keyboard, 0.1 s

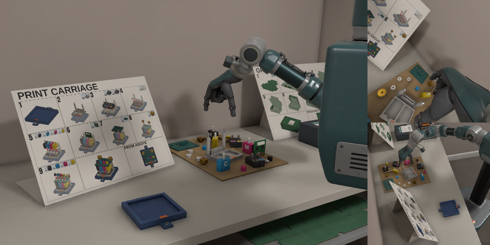R 118 283 1204, 0 100 0, -75 0 66, 64, tips 15 -7 124, 16 100 125, 6 44 75, -10 40 66, -21 39 60. Base. Camera 445, 0 26 97, 100 -1 0

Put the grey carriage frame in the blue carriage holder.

> d1 r1 x16 thumb 0 5 0 index 0 -6 0
